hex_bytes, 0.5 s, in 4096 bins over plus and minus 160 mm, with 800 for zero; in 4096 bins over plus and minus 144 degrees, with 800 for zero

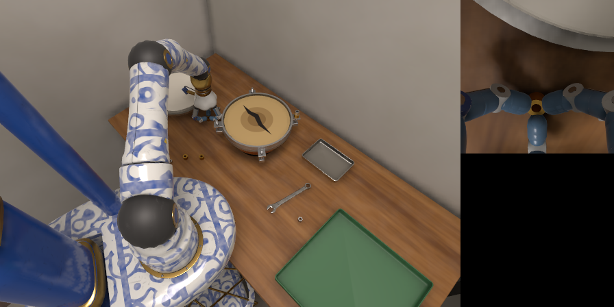R -150 873 753, -1 100 -1, 87 1 50, 13, tips 0 -15 132, 12 7 131, -13 7 132. Base. Camera 1642, -6 83 55, 100 7 0

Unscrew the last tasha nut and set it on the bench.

800800800800800800D288007B780A83D82780D7CD81E80A800800800
